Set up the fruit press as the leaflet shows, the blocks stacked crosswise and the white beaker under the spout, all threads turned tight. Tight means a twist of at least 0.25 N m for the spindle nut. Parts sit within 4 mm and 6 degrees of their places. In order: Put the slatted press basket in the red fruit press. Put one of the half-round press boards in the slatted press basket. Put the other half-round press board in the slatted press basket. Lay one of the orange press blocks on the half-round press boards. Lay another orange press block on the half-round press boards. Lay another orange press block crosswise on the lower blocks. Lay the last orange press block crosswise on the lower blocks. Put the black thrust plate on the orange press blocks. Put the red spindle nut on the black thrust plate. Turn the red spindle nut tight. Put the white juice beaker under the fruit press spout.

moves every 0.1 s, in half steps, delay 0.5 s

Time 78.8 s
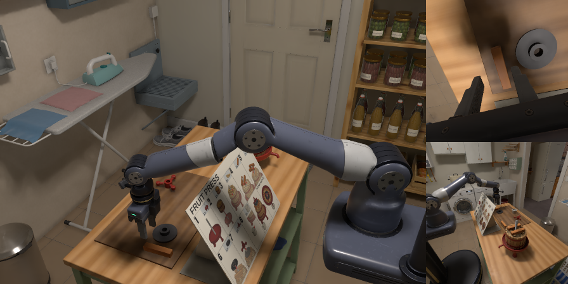C532 R445710460500600500535500594044e523618456

R503498503
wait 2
R501516502
R501536504500502500500
R500558506
R500568506498502499500
R501568502
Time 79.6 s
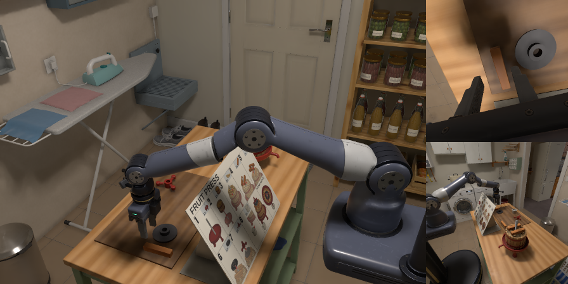C532 R445710461500600500535500594044e523618456

R502556501
R502536501
R502520501
hold
R502500501
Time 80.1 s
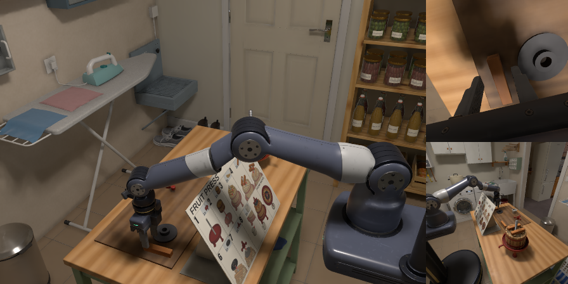C532 R444725462501600500536500593044e520629457

R502498501500500500460
R502498501500500500460
R502498501500500500460
R504498501500500500467
hold
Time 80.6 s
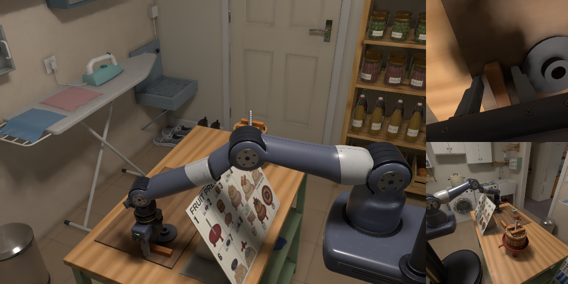C532 R444731462500600500536500593044e519633457

hold
hold
hold
hold
hold
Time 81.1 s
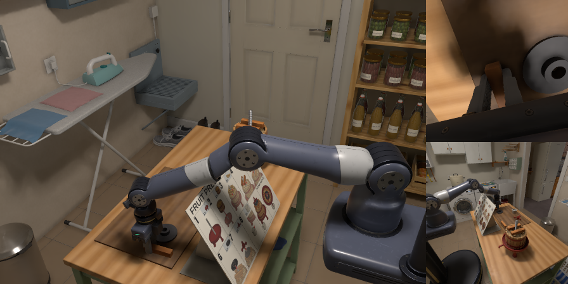C532 R444731462501600500536500593019e519633457

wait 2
R502490501
R501480502
R505466505499498502500
R509456513499496502500
R521448530500490500500
R532448552501482498500
R546450576502474501500
R558454594502468501500
R564456602500466500500
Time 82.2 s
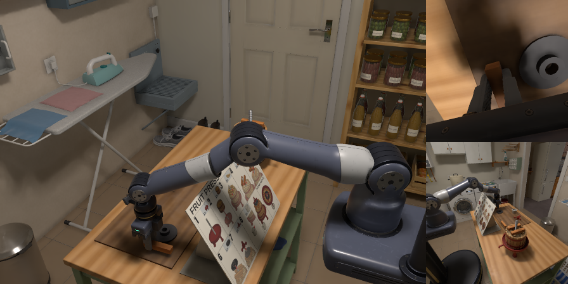C532 R445725463500600500535501594019e520627458

R563458604501464498500
R563458604501464498500
R565456604500464500500
R567456605500464500500
R565458604502464499500
